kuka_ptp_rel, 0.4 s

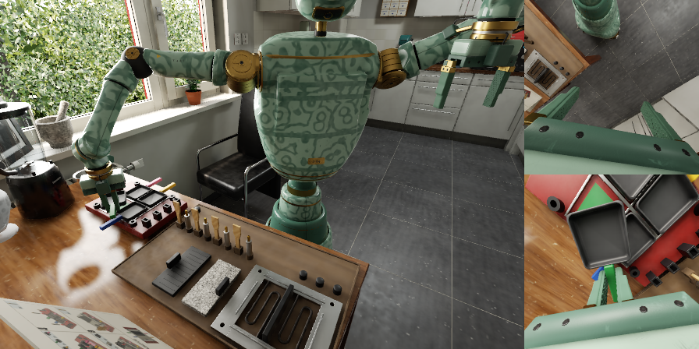R joints 43 102 -88 83 125 -51 -34, 206 -676 97, 0 0 -100, -32 95 0, 15. L joints 141 49 -111 110 159 -114 95, 404 232 454, 0 0 -100, 0 100 0, 110. Torso joints 356. Base. Camera 925 -272 595, -87 9 -49, 11 99 0

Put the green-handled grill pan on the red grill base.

R: PTP_REL {A1 -3.37, A2 -2.52, A3 -3.40, A4 -13.77, A5 15.83, A6 -0.59, A7 19.61}
R: GRIP(0.3)
